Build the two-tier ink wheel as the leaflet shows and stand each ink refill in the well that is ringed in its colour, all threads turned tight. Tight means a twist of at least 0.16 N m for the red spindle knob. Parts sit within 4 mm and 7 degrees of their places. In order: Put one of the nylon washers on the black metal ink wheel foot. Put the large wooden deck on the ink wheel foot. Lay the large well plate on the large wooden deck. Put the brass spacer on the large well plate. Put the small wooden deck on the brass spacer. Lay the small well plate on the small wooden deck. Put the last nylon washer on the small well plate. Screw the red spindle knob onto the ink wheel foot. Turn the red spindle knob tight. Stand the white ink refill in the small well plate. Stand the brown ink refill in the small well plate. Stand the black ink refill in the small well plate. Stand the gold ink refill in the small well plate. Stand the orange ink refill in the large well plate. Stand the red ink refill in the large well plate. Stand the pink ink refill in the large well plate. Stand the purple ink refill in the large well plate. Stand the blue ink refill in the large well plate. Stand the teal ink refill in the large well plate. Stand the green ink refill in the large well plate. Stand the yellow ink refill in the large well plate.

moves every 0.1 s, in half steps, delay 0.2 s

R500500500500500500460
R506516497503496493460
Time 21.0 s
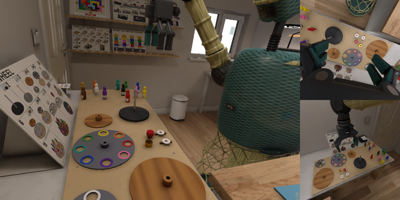C522 R510512408499600500535500406112e550442521

R515540492506490485460
R524568486510484474460
R532590483515480465478e432548451
R536602481521476461500e424560436
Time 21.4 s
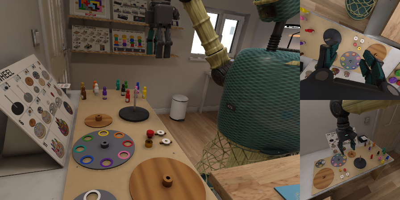C522 R512518407507600503540500408065e547444520

R534606481523476462500e427566426
R532606483521478467500
R530606486520480469500
R525608488517484475500e450564434
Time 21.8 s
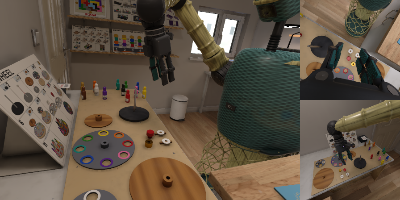C522 R519540403531593521555501416049e533455507

R517608491512488482500e456562448
R512610496508492489500e461558457
R508610499505496495500e467552464
R504592499502498498500e474542475
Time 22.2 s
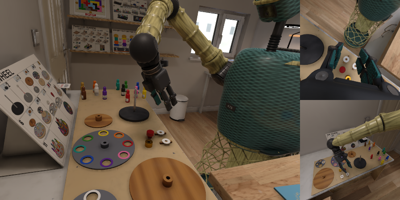C522 R524563401542583535564500423049e522469493

R502568500e482532484
R500538500
R500516500
hold
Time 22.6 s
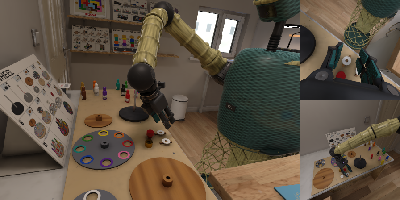C522 R525581401544582537565500424049e516479486

hold
hold
R500514498
R499528496
R499534496
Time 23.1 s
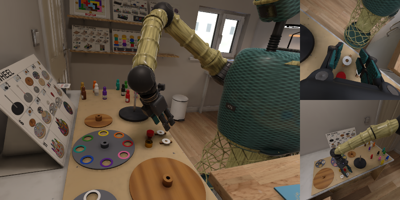C522 R525582401543582537565500424049e516479486

R500528500
R502516502
hold
hold
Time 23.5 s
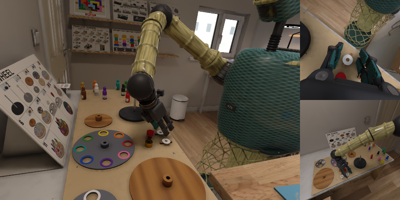C522 R524588401544582537565500424049e514482484

R500498498500500502475
hold
R500500500
hold
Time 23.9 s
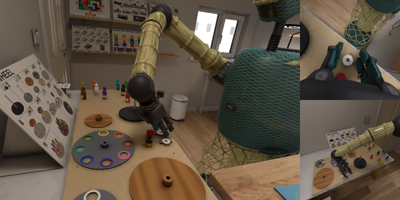C522 R525589401543582537565500424046e514482483

hold
R500502500500500500492
hold
hold
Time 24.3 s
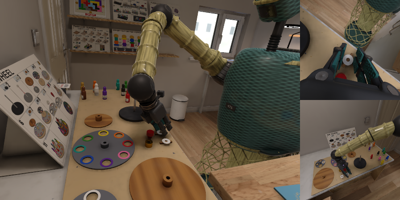C522 R525588401543582537565500424031e515482483

R498478502e500496512
R495452507
R483430523
R471422540
R457424555e509472565
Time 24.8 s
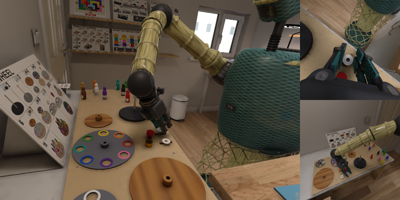C522 R524584401543583537565500424031e515480486

R449432564e504482570
R447438566502500498500
R449438566
R449438566
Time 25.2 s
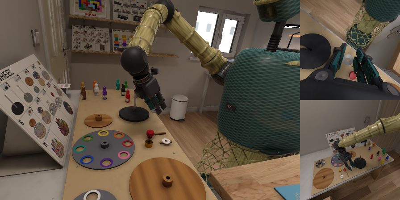C522 R515568412543583536565500424031e517474499

R447440566e511488559
R447440566e508494557
R450448562e507494549
R461470550
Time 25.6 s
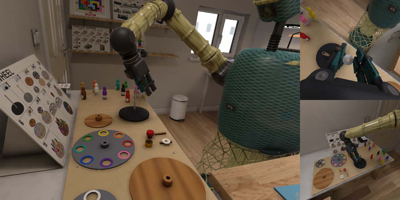C522 R504554426543582536565500424031e520470513

R471500539
R481526521
R491536509
R498526500
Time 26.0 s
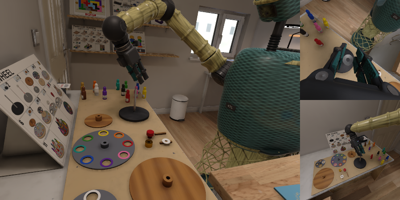C522 R495548438543582537565500424031e521470521

hold
hold
hold
hold
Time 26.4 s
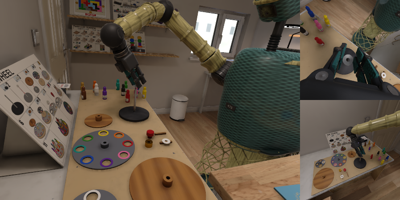C522 R494553439543582537565500424031e519471521

R500510500498500500500
R500520500
R500526502e490516503
R500528500
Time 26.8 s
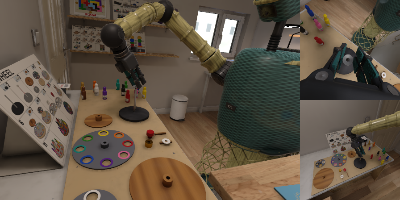C522 R494555439543582537565500424031e519472522

R502528500
R502530500
R502546498
R500564498e481526493
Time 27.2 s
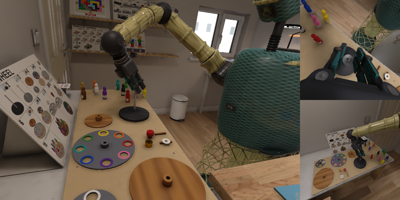C522 R494561439543582536565500424031e517474522

R500578500e475536494
R500586500e475538492
R502574500e480532491
R502554500e485524492
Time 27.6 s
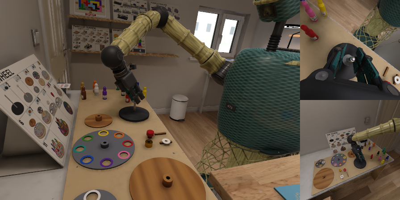C522 R494575439544582537565500424031e514480520

R500528500
R500508500
hold
hold
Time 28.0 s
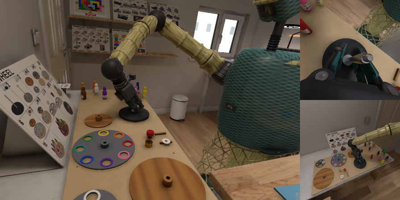C522 R494585439543582537565500424031e510485518

R500500500500500500516
hold
hold
hold
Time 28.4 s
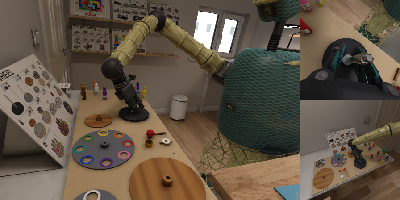C522 R494585439543583537565500424044e510485518

R495488495
R484466484
R470442472
R460422461e508486469
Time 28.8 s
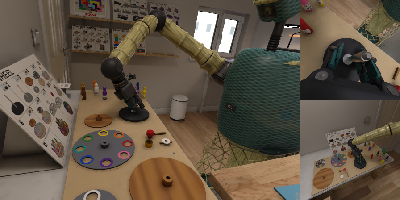C522 R493583438543583536565500424047e510484518

R462416449e506488455
R472420431e507488438
R494440414502498500500e507490422
R518468400502496500500e506498414
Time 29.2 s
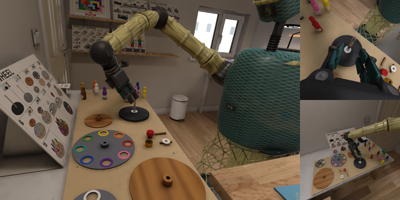C522 R485567429543583536565500424047e512481511

R535492396e506504412
R546506398500498500500e508508416
R552512400500496500500e510508418
R554514399e512512415
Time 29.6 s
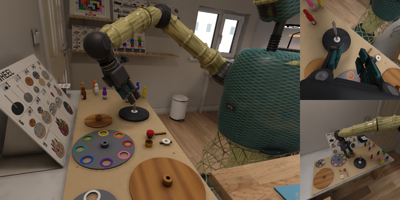C522 R489561408543582538566500425047e514480494

R554514397500498500500e512516415
R552514400498498500500e516518417
R552514401498498500500e518520417
R552514400500498500500e522524412
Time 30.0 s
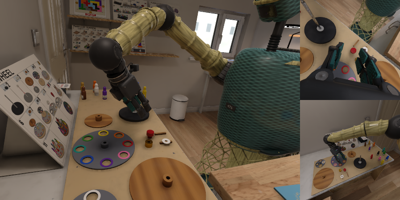C522 R501564386542582539568501427047e516483475

R552514400500498500500e526526411
R552514400498496500500e530528411
R552514401e532530413
R552514401500498500500e536536412
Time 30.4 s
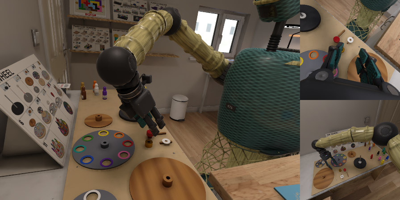C522 R512567365541582540569500428047e521488456

R547524408500498500500e534542416
R541540419e530548427
R530548443498498500500
R516552473
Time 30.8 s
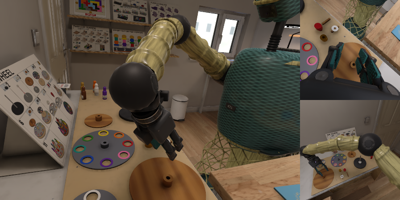C522 R522571345540582541571500429047e529496437

R503540493
R498518500
hold
hold
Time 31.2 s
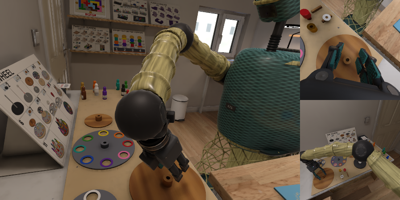C522 R525580339540582541571500430047e531503429

hold
hold
R502516502
R504530499
R502536500
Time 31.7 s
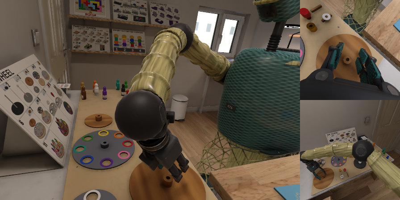C522 R526580339540582541571500430047e531503429

R500530500
R502518500
hold
hold
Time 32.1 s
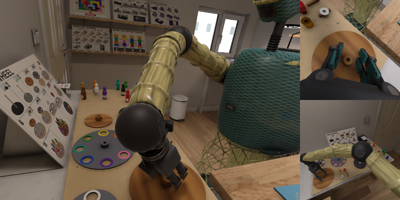C522 R526587339540582541571500430047e531506428

R500498502500500500473
hold
R500500500
hold
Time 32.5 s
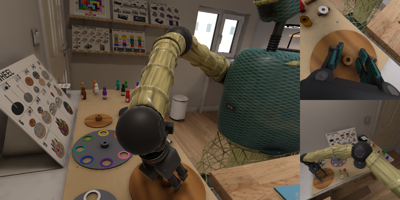C522 R526588339540582541571500430042e531506428

hold
hold
R499474504500500500490e495490511
R496448513
